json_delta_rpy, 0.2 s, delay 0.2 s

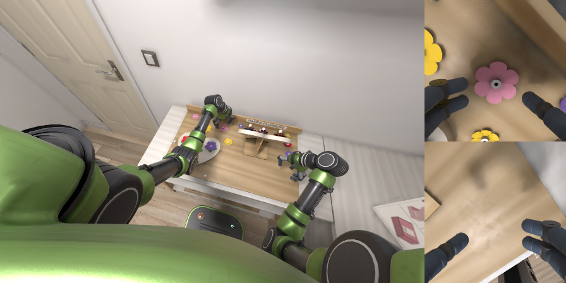R 438 -274 112, 0 0 -100, -57 -82 0, 62, tips 0 -40 139, 12 39 140, -12 39 140. L 680 109 47, 0 0 -100, 57 -82 0, 62, tips 0 40 139, 12 -39 140, -12 -39 140. Base. Camera 99 18 811, 49 14 -86, 28 -96 0

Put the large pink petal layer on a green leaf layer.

{"left": {"position": {"x": 0.7, "y": 0.5, "z": -8.5}, "rotation": {"roll": 0.0, "pitch": 0.0, "yaw": -0.2}}}
